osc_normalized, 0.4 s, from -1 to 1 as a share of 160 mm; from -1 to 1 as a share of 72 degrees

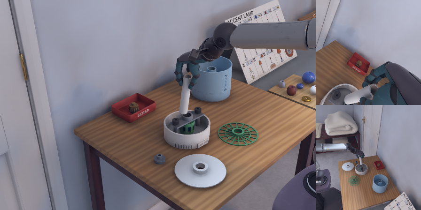R 541 78 222, 11 1 -99, 99 0 11, 19, tips 15 28 124, 24 60 125, 6 64 125, -10 42 56, -22 42 51. Base. Camera -273 967 867, 63 -59 -52, -69 -72 -2

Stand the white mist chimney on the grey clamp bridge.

[-0.036, -0.037, -0.032, -0.002, -0.004, 0.000, 0.91, 0.000, 0.000, 0.000, 0.000, 0.000, 0.000, 0.000, 0.000, 0.000, 0.000, 0.000, 0.000, 0.000, 0.000, 0.000, 0.000, 0.000, 0.000]
